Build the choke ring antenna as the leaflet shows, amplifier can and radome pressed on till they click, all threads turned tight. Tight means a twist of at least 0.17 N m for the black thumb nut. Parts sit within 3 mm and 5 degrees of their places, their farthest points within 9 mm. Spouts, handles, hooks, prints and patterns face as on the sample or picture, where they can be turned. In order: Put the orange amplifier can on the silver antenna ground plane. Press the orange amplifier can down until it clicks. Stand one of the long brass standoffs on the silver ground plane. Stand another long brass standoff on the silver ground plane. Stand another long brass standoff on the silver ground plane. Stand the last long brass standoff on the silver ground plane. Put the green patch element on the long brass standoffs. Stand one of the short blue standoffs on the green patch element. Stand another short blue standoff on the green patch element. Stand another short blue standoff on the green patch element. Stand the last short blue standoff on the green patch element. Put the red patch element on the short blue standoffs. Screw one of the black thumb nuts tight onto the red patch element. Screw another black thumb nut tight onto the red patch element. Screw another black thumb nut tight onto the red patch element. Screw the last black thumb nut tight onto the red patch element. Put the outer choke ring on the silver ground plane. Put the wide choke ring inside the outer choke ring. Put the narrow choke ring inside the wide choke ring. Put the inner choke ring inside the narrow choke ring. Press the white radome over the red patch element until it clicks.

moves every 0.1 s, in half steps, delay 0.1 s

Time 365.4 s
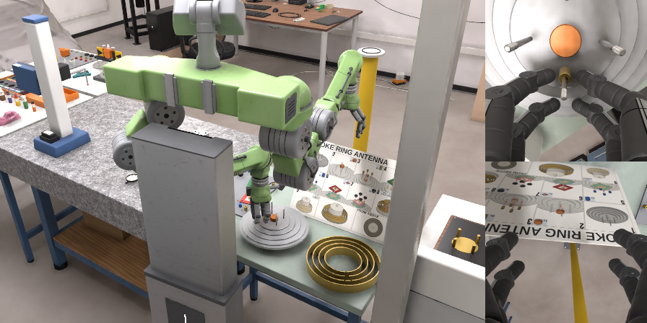C530 R586697646500600500412500547100t518442646i518558647m482558647r482442647e549660583 L507762602500600500519500402020t518517647i518481647m482485646r482516647e433707582

L498490500
L498474500
L499454498e504490501
L499434498
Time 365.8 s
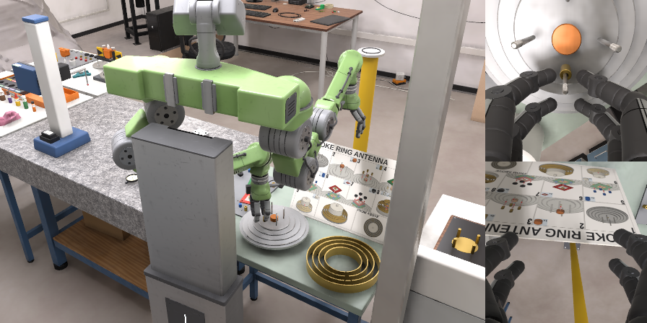C530 R586697646500600500412500547100t518442646i518558647m482558647r482442647e549660583 L507759602500600500519500402020t518518647i518482647m482482646r482518647e433706582

L491434504
L477450517500502500500
L460474538500504500500
L445492559500506500500
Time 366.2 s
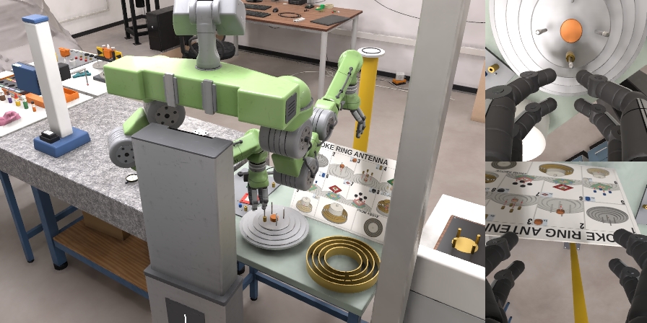C530 R586697646500600500412500547100t518442646i518558647m482558647r482442647e549660583 L505747605500600500518500402020t518518647i518482647m482482646r482518647e433702582

L439508578500508502500
L443522587501510502500
L456534592502510500500
L470546592502508500500
